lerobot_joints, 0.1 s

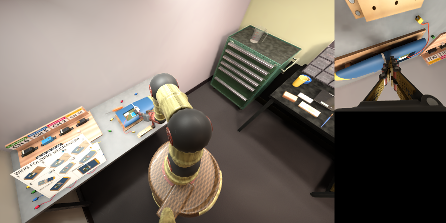R joints 35 7 90 76 139 45 -148, 527 -190 80, 78 2 -62, 25 91 34, 0. Torso joints 420. Base. Camera 10 135 1047, 31 -42 -85, -80 -59 0
{"j1.pos": 34.8, "j2.pos": 6.7, "j3.pos": 89.8, "j4.pos": 75.6, "j5.pos": 139.4, "j6.pos": 45.4, "j7.pos": -147.6, "grip.pos": 0, "t1.pos": 419.7, "forward.pos": 0.0, "left.pos": 0.0, "turn_left.pos": 0.0}

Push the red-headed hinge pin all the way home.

{"j1.pos": 34.2, "j2.pos": 7.8, "j3.pos": 89.2, "j4.pos": 73.9, "j5.pos": 139.7, "j6.pos": 45.2, "j7.pos": -147.2, "grip.pos": 0, "t1.pos": 419.6, "forward.pos": 0.0, "left.pos": 0.0, "turn_left.pos": 0.0}
